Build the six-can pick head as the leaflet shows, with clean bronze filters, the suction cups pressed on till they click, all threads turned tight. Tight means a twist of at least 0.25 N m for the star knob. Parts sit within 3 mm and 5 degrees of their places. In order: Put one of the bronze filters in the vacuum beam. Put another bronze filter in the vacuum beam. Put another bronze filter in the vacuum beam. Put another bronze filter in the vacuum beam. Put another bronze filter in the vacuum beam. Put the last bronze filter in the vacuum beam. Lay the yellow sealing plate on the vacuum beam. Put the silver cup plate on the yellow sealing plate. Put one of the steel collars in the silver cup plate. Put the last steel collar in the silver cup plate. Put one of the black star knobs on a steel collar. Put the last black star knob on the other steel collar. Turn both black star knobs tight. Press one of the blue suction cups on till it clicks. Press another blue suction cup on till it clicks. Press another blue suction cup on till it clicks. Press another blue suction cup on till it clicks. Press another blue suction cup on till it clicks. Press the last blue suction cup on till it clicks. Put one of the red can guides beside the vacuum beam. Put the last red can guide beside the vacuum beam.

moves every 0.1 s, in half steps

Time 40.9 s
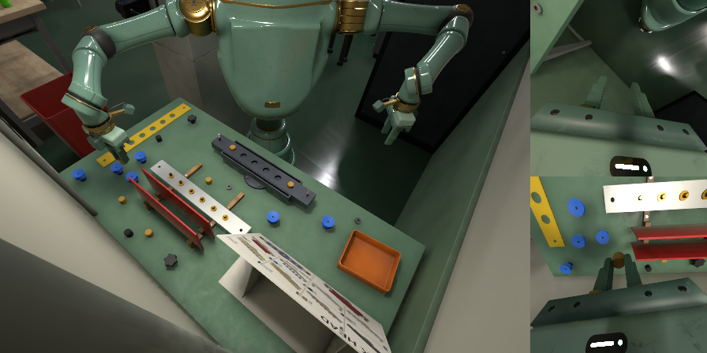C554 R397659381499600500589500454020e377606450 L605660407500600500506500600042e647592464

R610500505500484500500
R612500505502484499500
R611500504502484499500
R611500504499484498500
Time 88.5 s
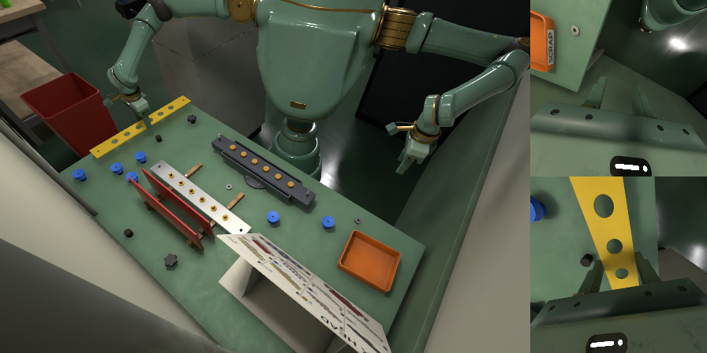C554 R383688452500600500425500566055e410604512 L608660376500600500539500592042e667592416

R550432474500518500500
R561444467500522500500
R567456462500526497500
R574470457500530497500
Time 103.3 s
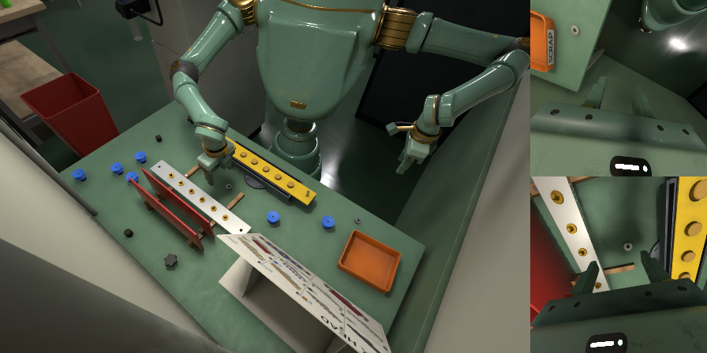C554 R465679379499600503562498578074e437627444 L608660376500600500539500592042e667592416

R415512456
R424518461497500500500
R443526472
R463530482497500500500
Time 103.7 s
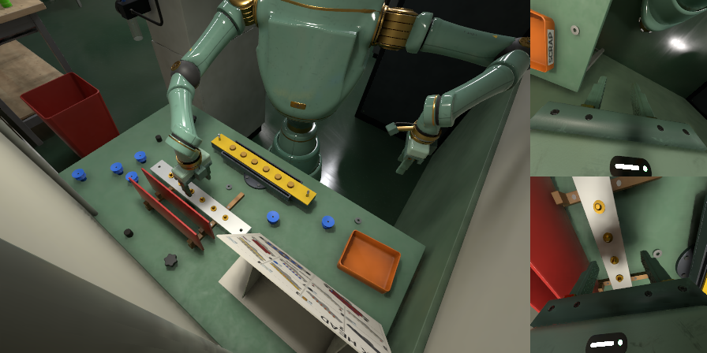C554 R449683371500600502562498578074e439626442 L608660376500600500539500592042e667592416

R484532492
R497526497
R502514501
hold
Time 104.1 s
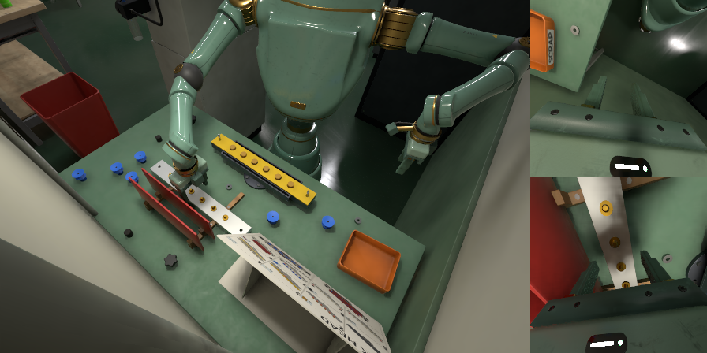C554 R447688370500600502562499578074e441628441 L608660376500600500539500592042e667592416

hold
hold
R501512498
R501524498497500500500
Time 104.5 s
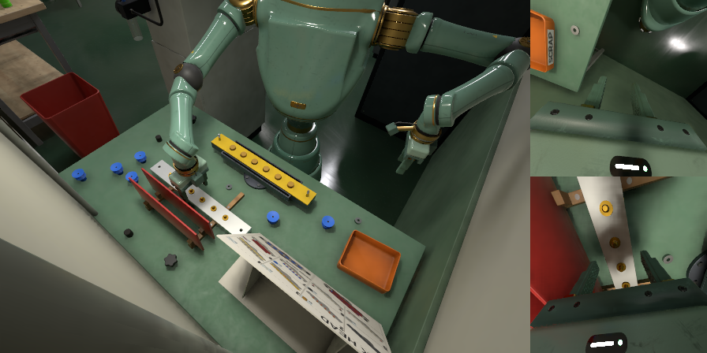C554 R447688370499600501562499578074e441628441 L608660376500600500539500592042e667592416

R501534498
R500538500497502500500
R500534500
R500524500
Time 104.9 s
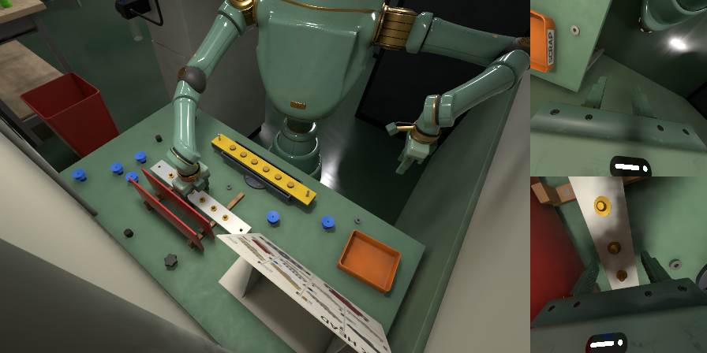C554 R447697370500600500563500578074e443631441 L608660376500600500539500592042e667592416

R500512500
hold
hold
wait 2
R500498500500500500460
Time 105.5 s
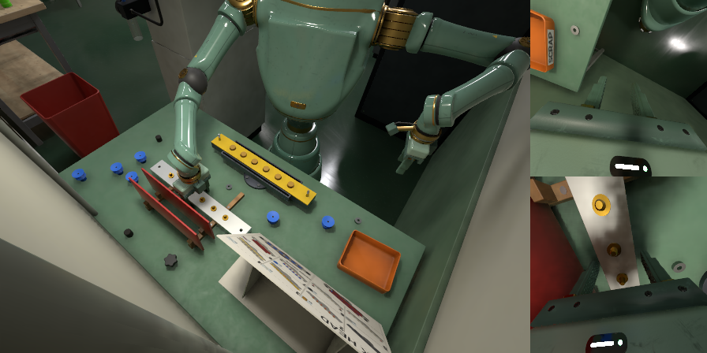C554 R447698369499600500563501578074e444632441 L608660376500600500539500592042e667592416

R500498500500500500460
R500498500500500500460
R500500500500500500490
R502490501500500500490
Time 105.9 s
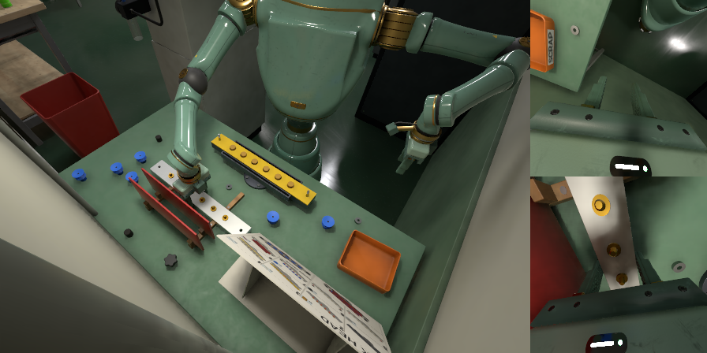C554 R447698369500600500563500578056e444632441 L608660376500600500539500592042e667592416

R503472503500500500490
R510446503
R526424509
R543414517
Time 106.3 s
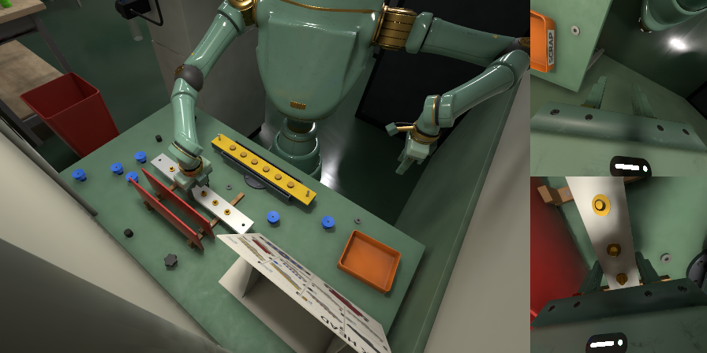C554 R450688371499600500563500577056e440630442 L608660376500600500539500592042e667592416

R559424523498498499500
R569438526
R576454531
R570462529
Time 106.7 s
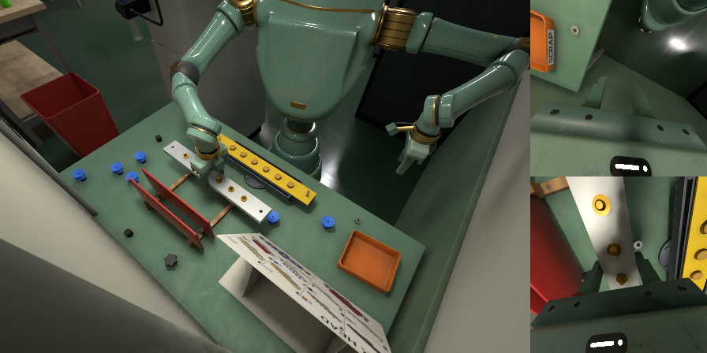C554 R464678377499600500563501577056e437628444 L608660376500600500539500592042e667592416

R558472524
R552478519
R555480522
R565478525
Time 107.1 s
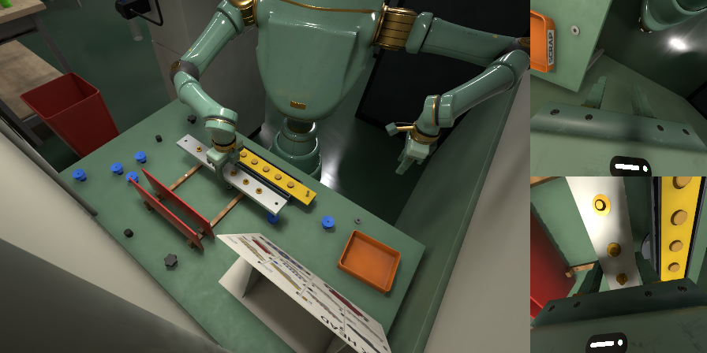C554 R474675381499600500563500578056e437627443 L608660376500600500539500592042e667592416

R576476531
R580476532
R574480530
R561490524
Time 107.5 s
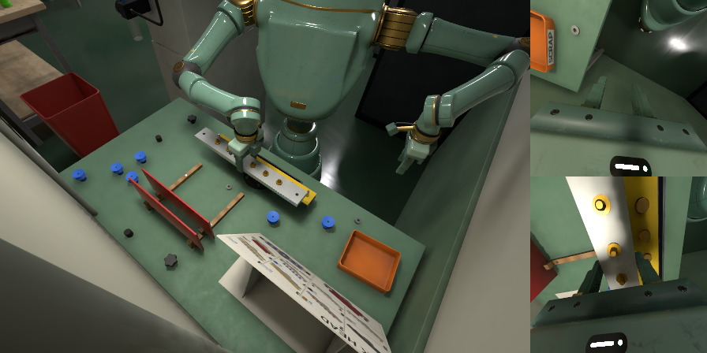C554 R491672388499600500563500578056e440625440 L608660376500600500539500592042e667592416

R537500515
R519502508500498497500
hold
hold
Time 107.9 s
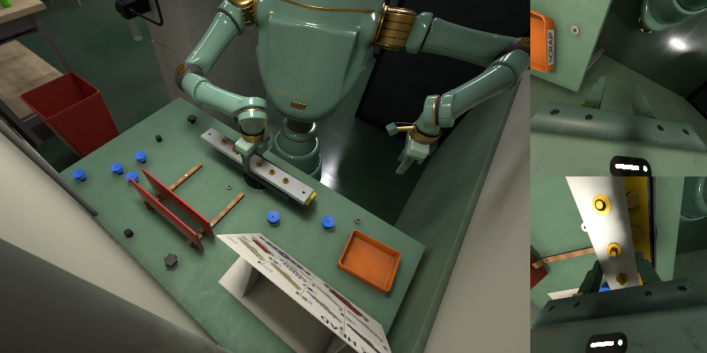C554 R494673389501600500562500578056e442627439 L608660376500600500539500592042e667592416

hold
hold
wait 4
R510496513500500503500
R518500525502502504500
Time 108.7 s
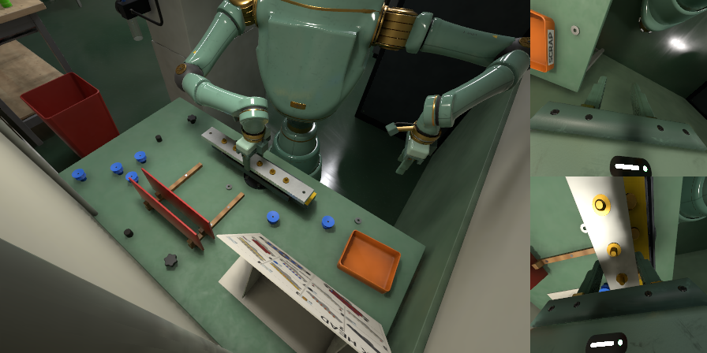C554 R495674391499600500563500578056e442626439 L608660376500600500539500592042e667592416

R525504533502500504500
R526506534
R523508529
R515508520
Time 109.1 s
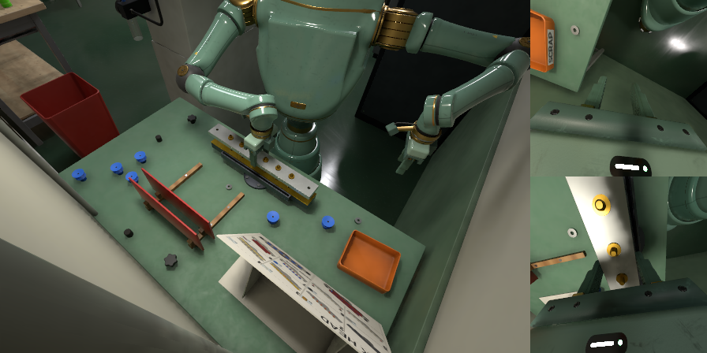C554 R500677397498600501563501578056e443628439 L608660376500600500539500592042e667592416

R508502509
hold
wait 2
R500494500
R500500500
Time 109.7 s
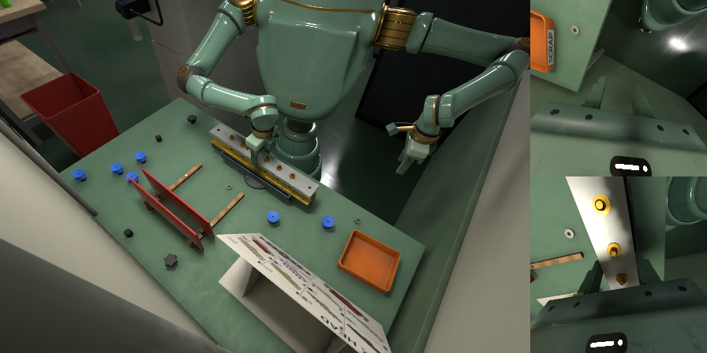C554 R501677397498600501563500578056e443628439 L608660376500600500539500592042e667592416

R500504500
R499504502
R500502503
R502504501
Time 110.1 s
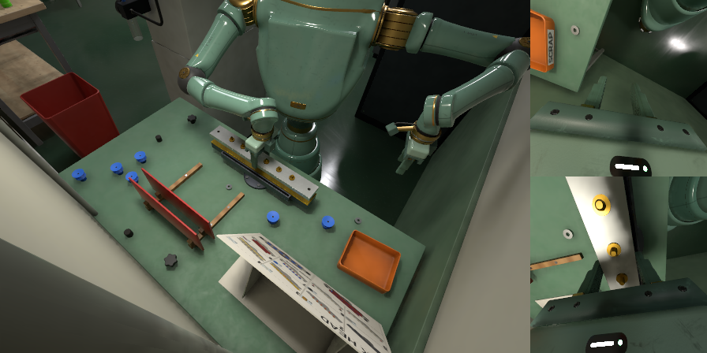C554 R501680397498600501563500578056e443630440 L608660376500600500539500592042e667592416

R502504501e505514504
R500504500e503514505
R499504502e502508504
R499504502e500502503
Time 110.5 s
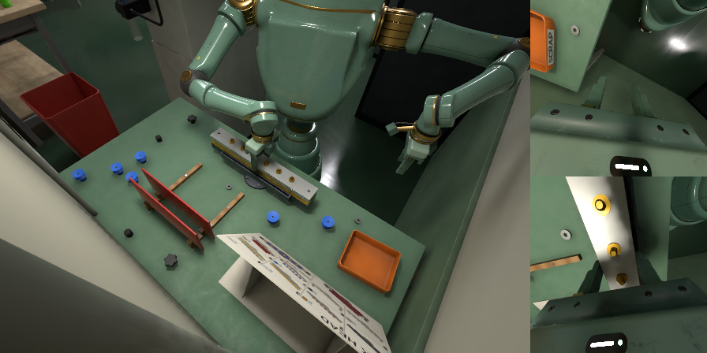C554 R501682397498600501563500578056e444633441 L608660376500600500539500592042e667592416

R500502503e502502501
R502504501e502504501
R502504501e502504501
R502504501e502502501
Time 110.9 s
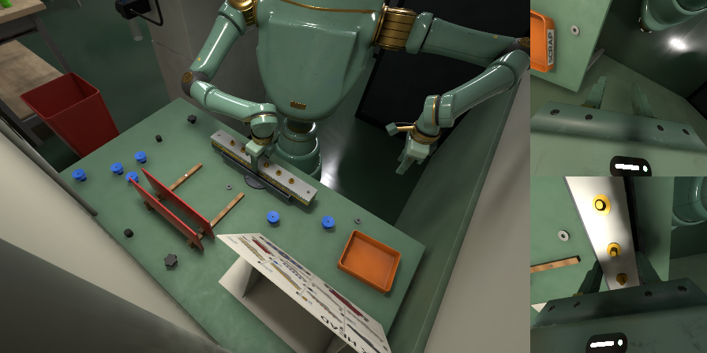C554 R501684397498600501563500578056e445634442 L608660376500600500539500592042e667592416

R499502502e502502501
R499504502e500504503
R499502502e500502500
Re500498497
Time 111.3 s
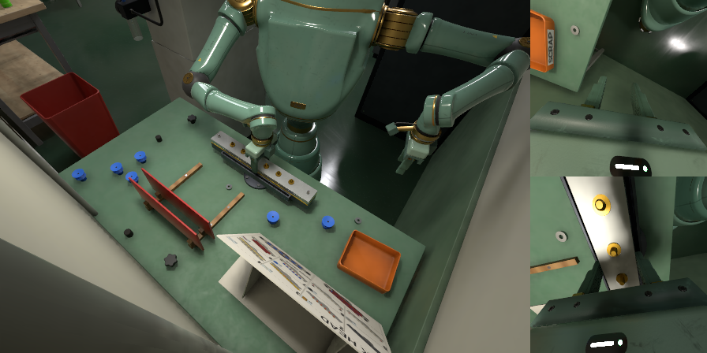C554 R501686397499600501563500578056e445635443 L608660376500600500539500592042e667592416

hold
hold
R500494500500500500500
hold
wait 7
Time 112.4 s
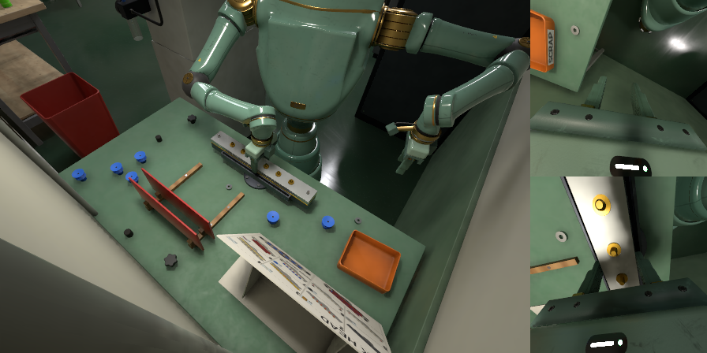C554 R501686397499600501563500578056e445635442 L608660376500600500539500592042e667592416

R502498501500500500514
hold
R499500502
hold
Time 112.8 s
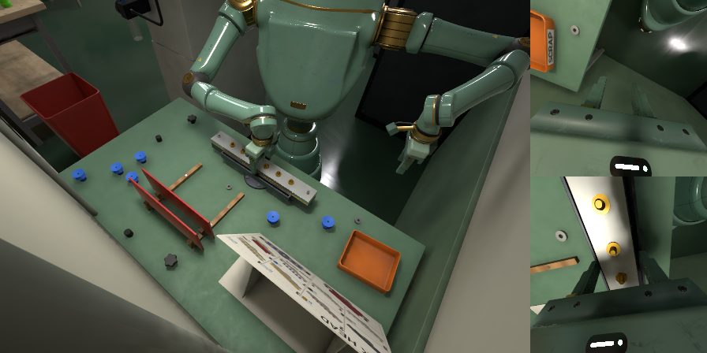C554 R501686397499600501563500578070e445635442 L608660376500600500539500592042e667592416

R499492502
R500478503499500502500
R502464501
R502454501
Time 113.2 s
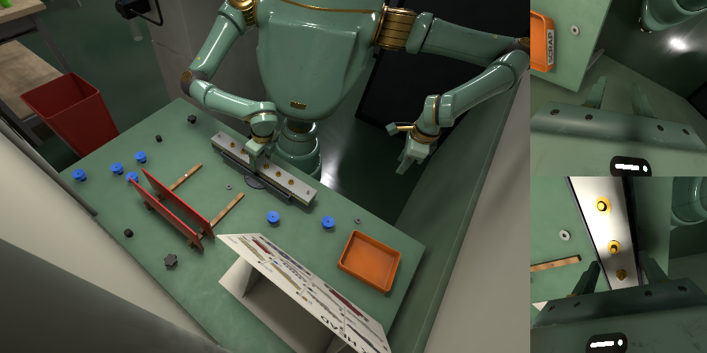C554 R501682397498600501563501578070e444633441 L608660376500600500539500592042e667592416

R494456498
R479470491
R458482481
R436488471
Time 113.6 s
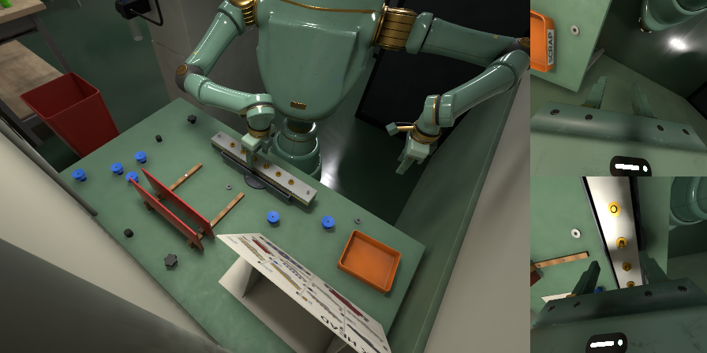C554 R498675396498600501562501578070e441627440 L608660376500600500539500592042e667592416

R422496462498500499500e477502522
R416506460e481510523
R425524465
R436544471
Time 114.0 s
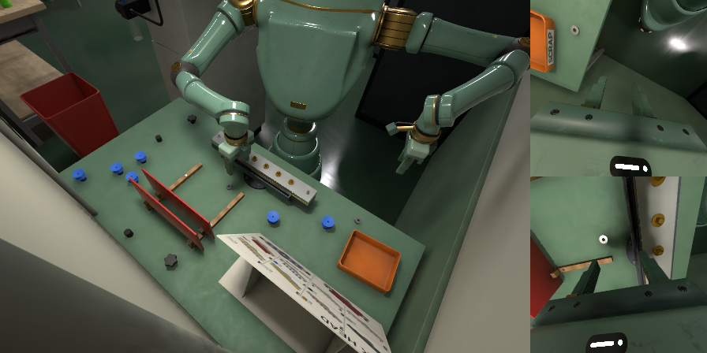C554 R480677387499600500563500578070e437629444 L608660376500600500539500592042e667592416

R455560479
R472574487
R487570494
R496554499
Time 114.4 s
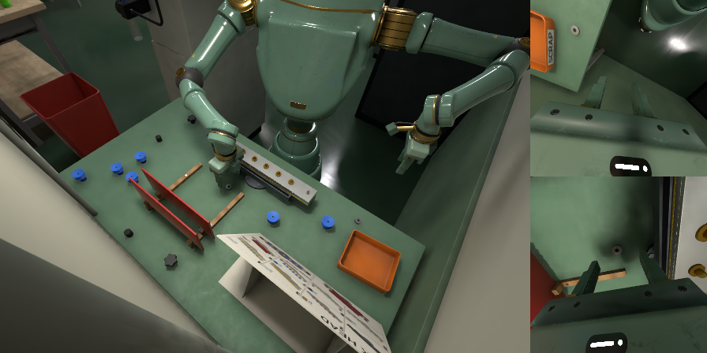C554 R473690384499600501563500578070e439635447 L608660376500600500539500592042e667592416

R500534500
hold
R502504501498500499500
hold
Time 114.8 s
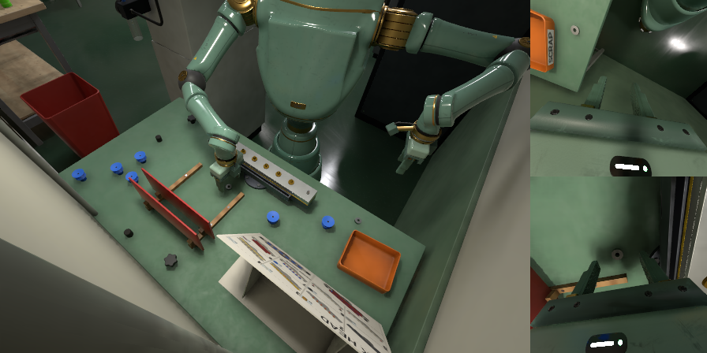C554 R473695384499600500563501578070e440637448 L608660376500600500539500592042e667592416

hold
R500500500500500500472
R500506500
R499510502
